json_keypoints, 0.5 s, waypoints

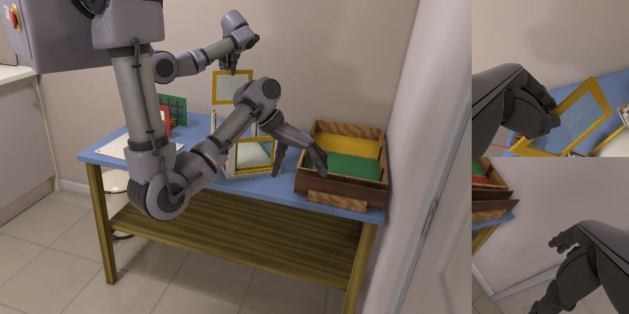R 421 -296 225, -1 -20 -98, 80 -59 11, 96, tips 15 -12 123, 26 105 124, 5 106 125, -16 106 122, -40 102 103. L 654 275 322, 3 5 -100, -52 -85 -6, 0, tips 15 -41 124, 21 -55 126, 5 -53 125, -11 -50 121, -29 -50 109. Base. Camera -206 -811 673, 56 68 -46, 78 -62 4
{"right": {"points": [422.5, -271.8, 343.0, 374.7, -261.4, 219.1, 467.2, -330.1, 231.9], "thumb": [15.0, -12.1, 123.1], "index": [25.9, 105.4, 124.4], "middle": [5.0, 106.3, 125.3], "ring": [-16.1, 106.2, 121.7], "little": [-39.7, 102.0, 103.2]}, "left": {"points": [649.9, 268.6, 441.5, 648.3, 266.6, 321.1, 658.7, 283.7, 322.4], "thumb": [15.5, -40.8, 123.7], "index": [21.1, -54.9, 125.9], "middle": [5.0, -52.9, 124.6], "ring": [-11.0, -50.3, 121.4], "little": [-28.7, -49.9, 108.8]}, "base": [0.0, 0.0, 0.000]}

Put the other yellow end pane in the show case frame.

{"right": {"points": [422.1, -271.7, 342.7, 373.9, -261.2, 218.8, 466.5, -330.0, 231.3]}, "left": {"points": [649.8, 268.5, 441.3, 647.8, 266.7, 320.9, 658.0, 283.8, 322.1], "thumb": [21.1, -76.6, 103.7], "index": [19.1, -31.5, 114.6], "middle": [5.0, -43.5, 119.7], "ring": [-11.0, -44.9, 119.0], "little": [-28.3, -49.9, 108.8]}, "base": [23.2, -4.0, 0.000]}
